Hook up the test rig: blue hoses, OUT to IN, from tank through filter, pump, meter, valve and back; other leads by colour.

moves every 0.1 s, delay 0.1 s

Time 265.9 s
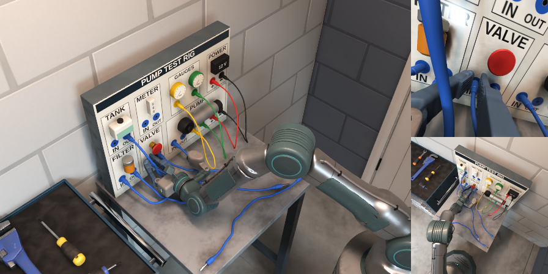C545 R454773499431505572572495569013e552695434

R504500498500500501506
R506499498
R509497494500501500500
R512495489
R514496487
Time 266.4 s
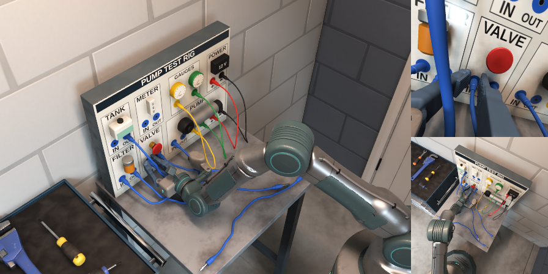C545 R456773498431505572572496569019e553693433

R514494486500500500540
R520488481500500500540
R524483476500500500540
R518487483500500500540
R507495494500500501540
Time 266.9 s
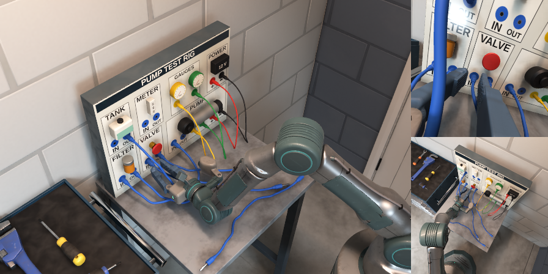C545 R465768488431505572572496569035e558684427

R501499501500500501516
hold
hold
hold
hold
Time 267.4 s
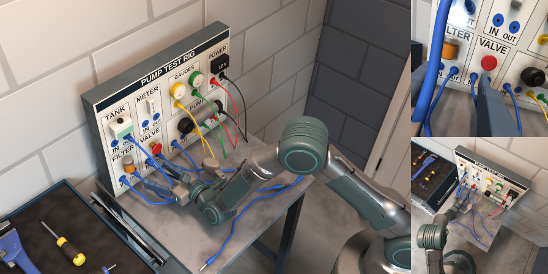C545 R467767487431505572572496569076e559683426

hold
R503499498
R505498496500500499500
R505498496
R505498496
R505499496
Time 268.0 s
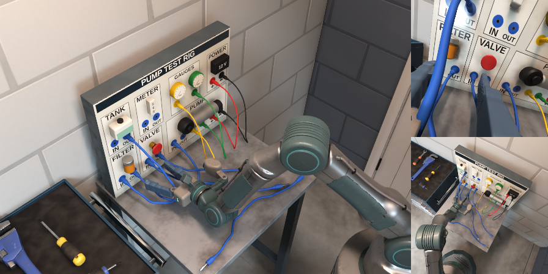C545 R468767485431506572572495569076e559682425

R506498495
R506498495499500500500
R506498495
R506498495
R506499496500500499500
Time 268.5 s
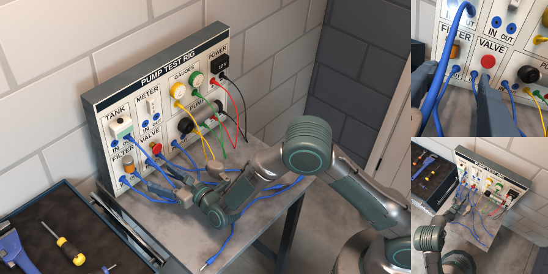C545 R470767483432507573573496569076e560681424

R507499495
R507499495
R507500494
R507500494
R501499501500499500500
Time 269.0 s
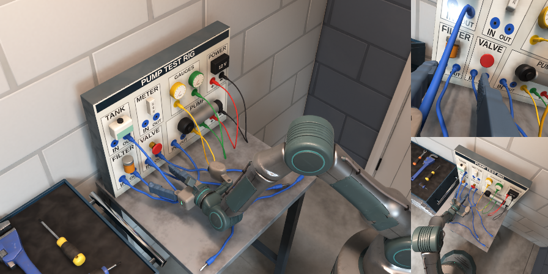C545 R472767481433508574574496567076e561679422

hold
hold
R502499498502498500500
hold
hold
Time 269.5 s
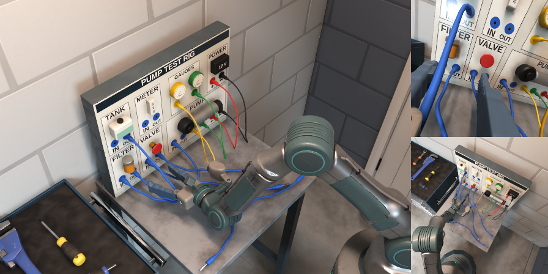C545 R471767482433508574574496567076e561680423

R492500509501498500469
R484501517
R488500515
hold
hold
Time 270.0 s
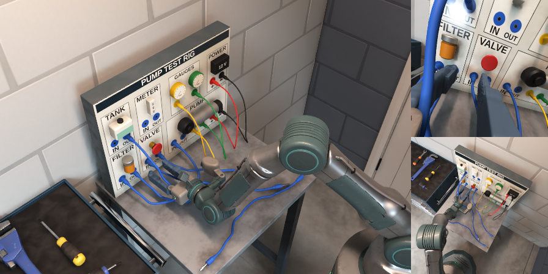C545 R466767487432507573573495568045e559682426

hold
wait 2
R500499499
R499499497
R498499496
R497498496
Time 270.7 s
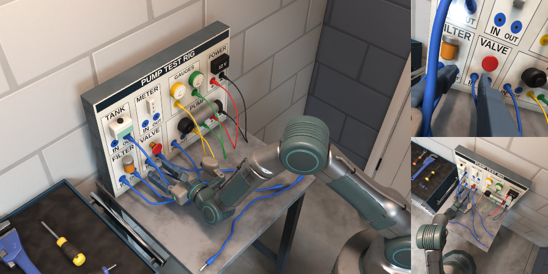C545 R466767486432507573573495569045e559683426

R497498496
R497498496
R497498496
R497498496
R497499496
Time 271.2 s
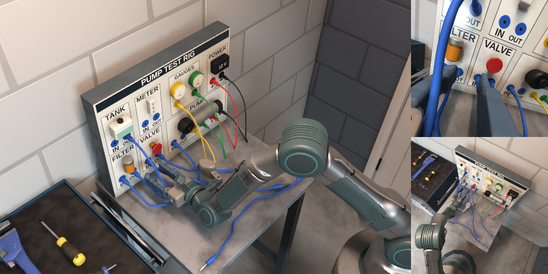C545 R463767484432507573572495569045e558683424

R498499496
R498498496
R497498496500499500500
R497498496
R497498496
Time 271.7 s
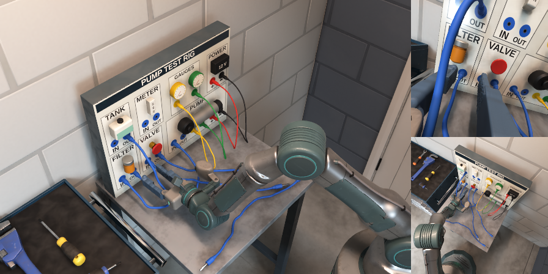C545 R461767482431507572572495569045e557684423

R497498495
R497499495
R497498496
R498498497
R498499497
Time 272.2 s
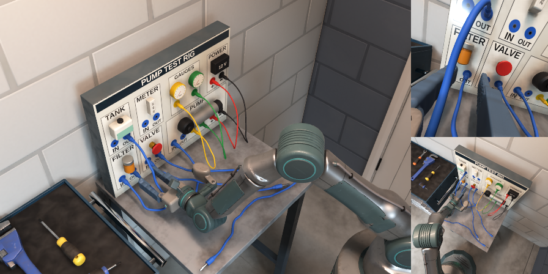C545 R459767480431507572572495569045e556684422

R497499496
R498498496
R500498498
hold
hold
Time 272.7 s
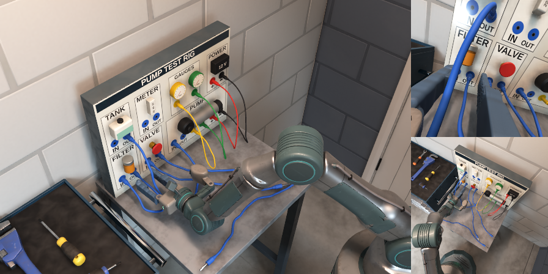C545 R457767478431507572572495569045e556685420

R502498499
R503498498
R505498496
R506498496
R506498496
R505498497499501499500
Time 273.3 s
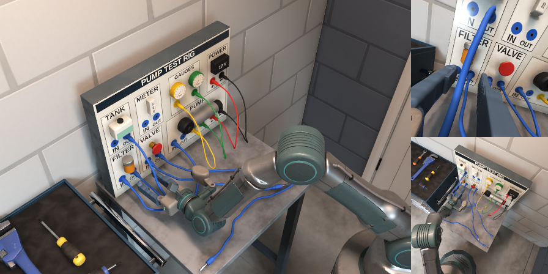C545 R459767476431507572572495569045e557684420

R505498496
R506498496
R506499496
R505498496
R505498496
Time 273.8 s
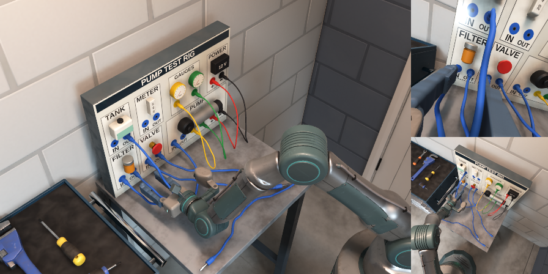C545 R461767475432509572572495569045e557683418

R505498496
R505498496499500500500
R506498496
R506498496
R505498496
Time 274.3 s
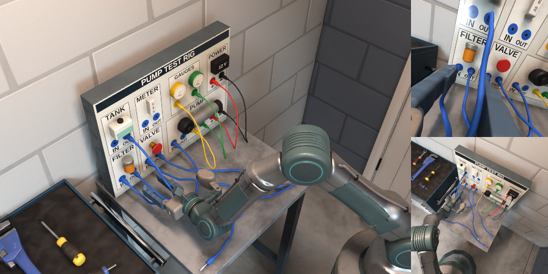C545 R463767472431509572572496569045e559681417

R505498496500500499500
R506498496
R506498496
R505498496
R505498496499500500500
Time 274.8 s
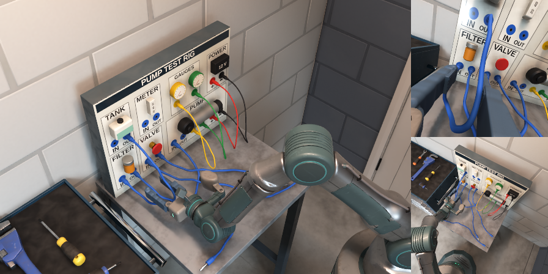C545 R466767470432510572572495569045e560680416

R505498496
R506498495
R506498495
R505498496
R505498497
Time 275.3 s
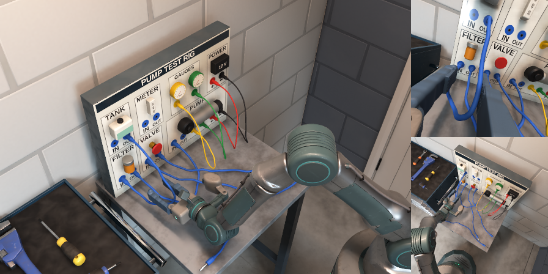C545 R468767468431511572572495569045e561678414

R505499496500500499500
R506499496
R506498496499500500500
R506498496499500500500
R505498496
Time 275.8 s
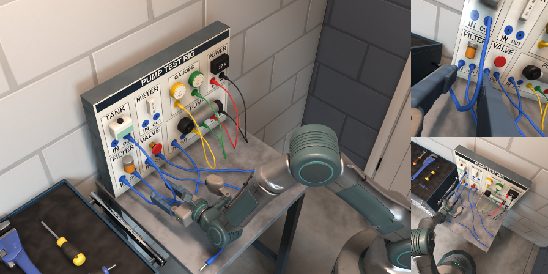C545 R470767466432512572572495569045e562677413

R505498496
R505498496
R506498496
R505498496
R505498496499500499500
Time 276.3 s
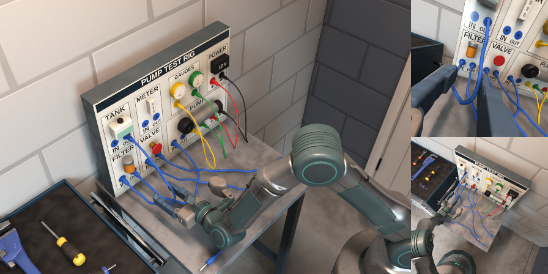C545 R472766464432512572572495569045e563676412

R505498496
R506498496
R506499496
R506498496
R505498496
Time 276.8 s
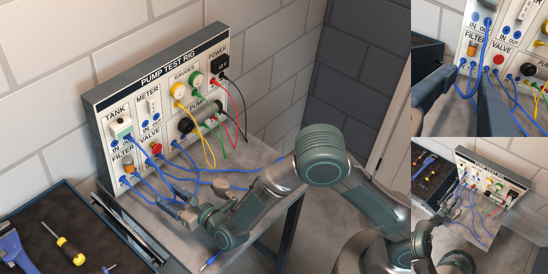C545 R475766461432514572572495569045e565674411

R505498496
R505498496
R506498496499500499500
R506499496
R505498496
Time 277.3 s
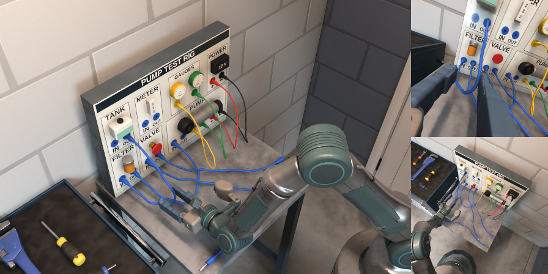C545 R476766459432515572572495569045e566673410

R505498496
R505498496
R506498496
R506498496
R505498496499500500500
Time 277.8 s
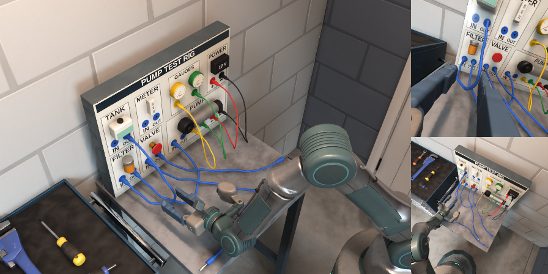C545 R479766457432515572572495569045e567672408

R505498495
R505498495500500499500
R505499496
R506499497
R506499496499500500500
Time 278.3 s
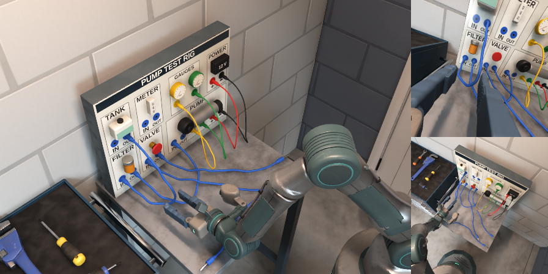C545 R481766455432516571572495569045e568671407

R505498496
R505498496
R505498496
R506498496
R506498496
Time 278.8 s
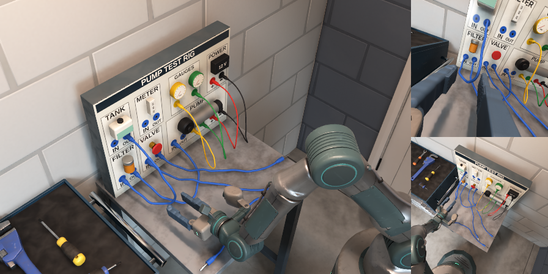C545 R483766453432517571572495570045e569670406

R505498496500500499500
R505498496
R506498496499500500500
R506498496
R505498496
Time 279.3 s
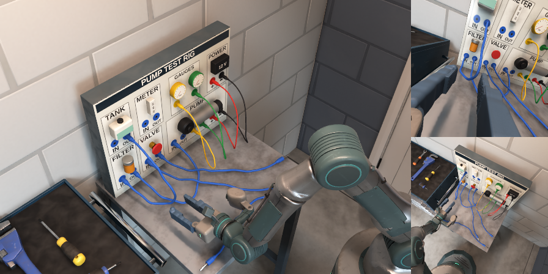C545 R485766450432518571572495570045e571669404

R505499496
R505499496500500499500
R504498497
hold
hold
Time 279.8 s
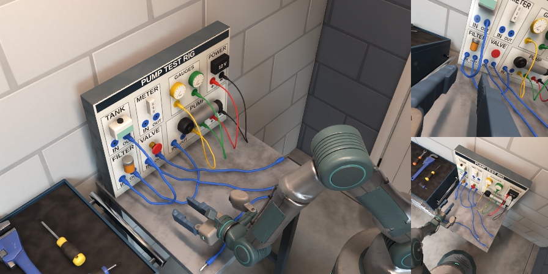C545 R487766448432519571572495570045e572668403

R508500506500503500500
R516501512500507499500
R527503521501512498500
R536504529501517498500
R542506533501520497500
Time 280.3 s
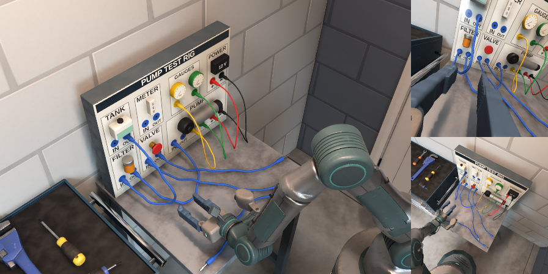C545 R493767453440519578578493562045e572668404

R544505535502521497500
R545505535502523496500
R545506535501524497497
R546506534501525497500
R546506534501526497497
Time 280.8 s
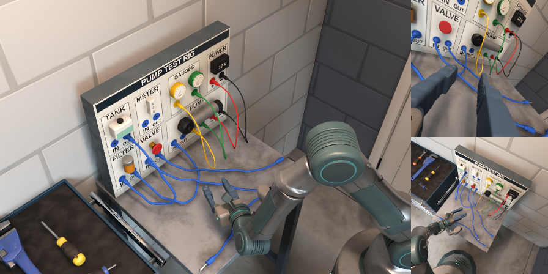C545 R516770472476520595595487527045e569670409

R545505533501527498500
R544505532500527499500
R544504529499527500500
R543502528499527501500
R541502526499527502500
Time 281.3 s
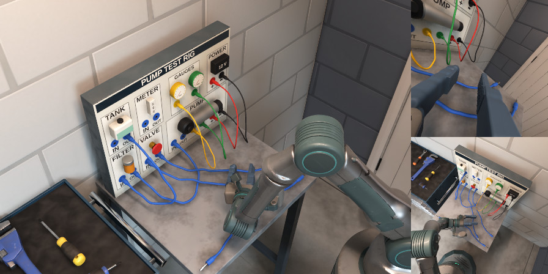C545 R540774490524520595597484479042e565675420

R539502524499526502500
R538501523498526503500
R537502522498526504500
R536503521498526505500
R533505520498524505500
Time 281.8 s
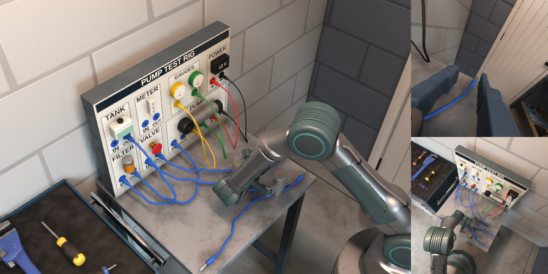C545 R560775504565525572576487436042e565680436

R526510515498519504500
R517514509499513503500
R508513504
R503509501
R501504499500500500500
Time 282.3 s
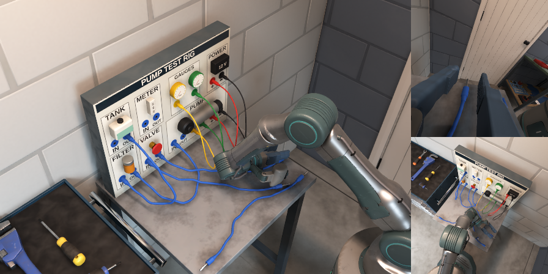C545 R572781511582532548553489416042e567685448

hold
hold
hold
hold
R499502503500500501479
R497505506
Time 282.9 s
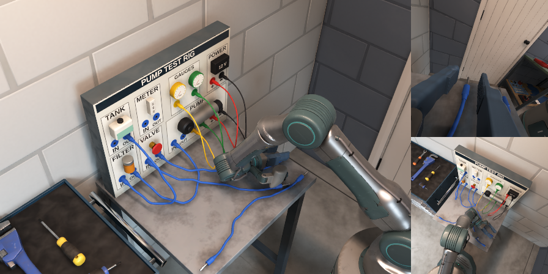C545 R572783511582532548553489416042e566686449

R497509506500500500500
R498511504
R500511502
R501509501
R501508500
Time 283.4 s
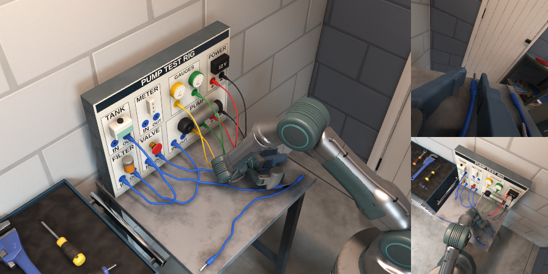C545 R570788513582531548553489416021e564691451

R501505500
hold
R502503500499500500479
hold
hold
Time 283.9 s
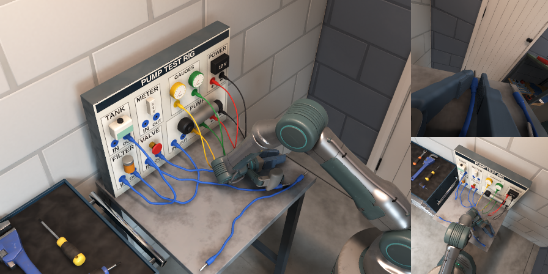C545 R570790514582531548553490416014e563692452

R502502497499500500500
hold
hold
R502497498499500500500
R501490497499499500500
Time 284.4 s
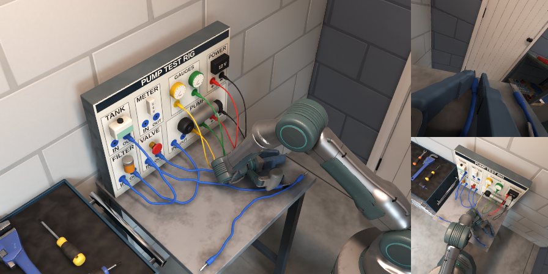C545 R570790514582532548553490416013e563692452

R497474497500494502500
R491462494500489504500
R478462485499484503500
R466469478498480502500
R460474475498479501500
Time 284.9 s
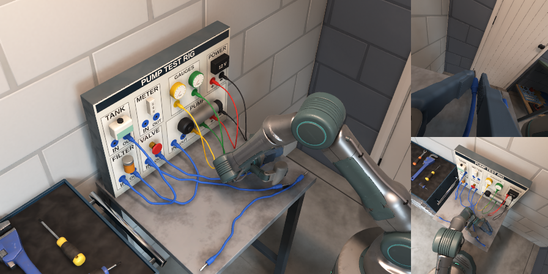C545 R563775509569536563569491428013e569679442

R459476474499479502500
R459477473499479502500
R459477473499480503500
R459477473499480503500
R458477473499480503500
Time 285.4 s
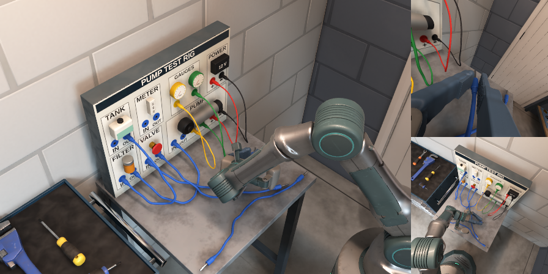C545 R540763494539539584592493461013e575668424

R459476472500481503500
R459476472500482503500
R459477472500482503500
R459476472500482503500
R459476472501482503500
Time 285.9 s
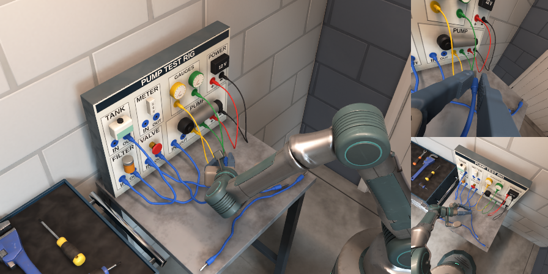C545 R516750479506540591600497495013e582661412

R458476471501483504500
R458476471501483504500
R459476471502483503500
R460476471502484503500
R459477472502485503500
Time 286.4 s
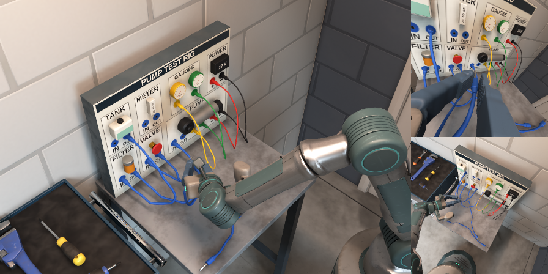C545 R493738463475537589597502526013e586659406

R456479478502485503500
R454483486502486502500
R455490500501488502500
R457496512500489502500
R461501521500491501500
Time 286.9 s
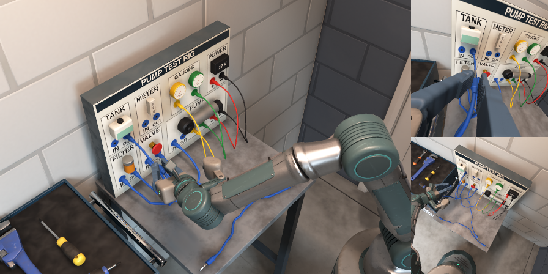C545 R468730455453533582587504549013e583661404

R464503525500492501500
R465505526501493501500
R468505527501493501500
R473504524500495501500
R480501520500497501500
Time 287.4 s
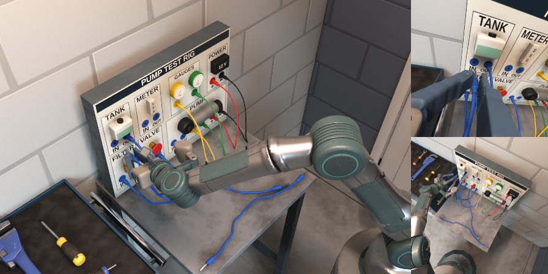C545 R448732468442533575580504560013e572668411

R488500514
R494499509
hold
hold
hold
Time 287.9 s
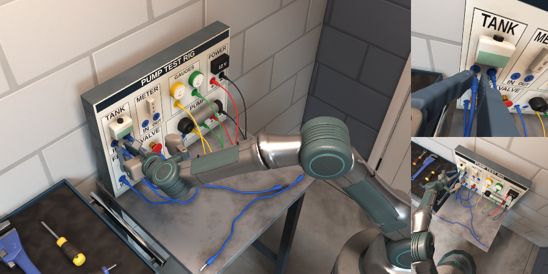C545 R443733474441532574579504561013e567672414

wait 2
R501498500
hold
R500497501
R499497502
R498498503
R498499504
R498499504
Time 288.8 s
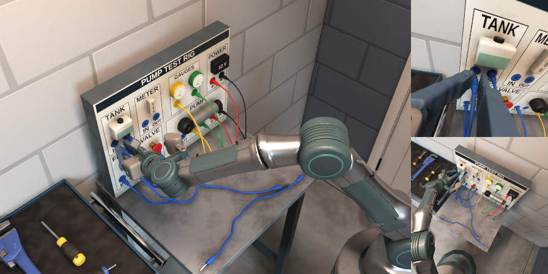C545 R442732474441532574579504561013e566673414

R498498504
R498498504
R498498504
R498498504
R497498505
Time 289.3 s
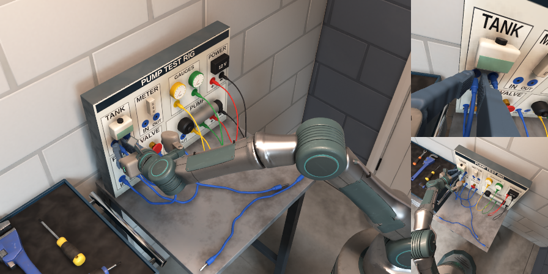C545 R440732476441532574579504561012e565675415

R496498506
R502499500
R502498500
hold
hold
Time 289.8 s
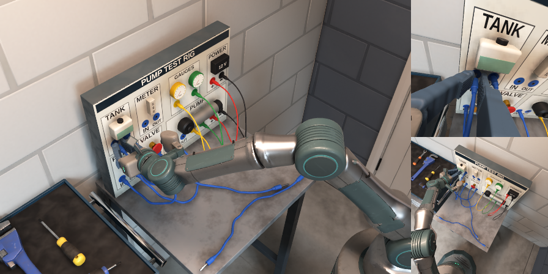C545 R439732477441532574579504561012e564675416

hold
hold
R502497502504501504500
R502496502509501507500
R501495503511501509500
R500495503510501508500
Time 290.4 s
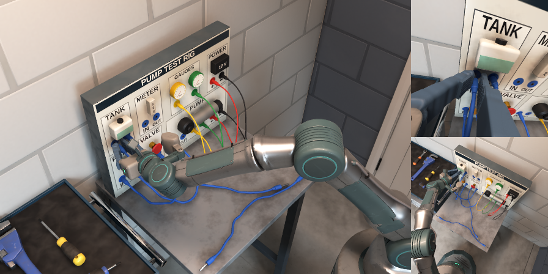C545 R439732476440525576579504561012e564676415

R498496505506501505500
R495497508502501502500
R494497510500501500500
R493497511
R491497513
